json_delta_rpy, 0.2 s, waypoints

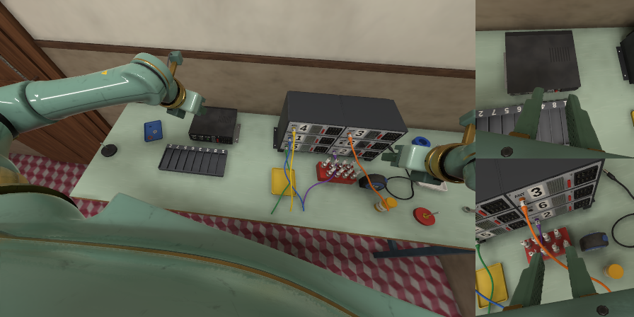R 460 -274 1044, 57 7 -82, 12 -99 0, 27. L 453 275 1044, 56 -6 -83, -9 -100 0, 28. Base. Camera 106 23 1433, 49 17 -86, 33 -94 0

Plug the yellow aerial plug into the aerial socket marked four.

{"right": {"position": {"x": 0.5, "y": -0.7, "z": -0.3}}, "left": {"position": {"x": 0.7, "y": 2.2, "z": -0.4}, "rotation": {"roll": 0.1, "pitch": 0.1, "yaw": 0.2}}, "base": {"forward": 0.2, "left": 0.1, "turn_left": 0.0}}
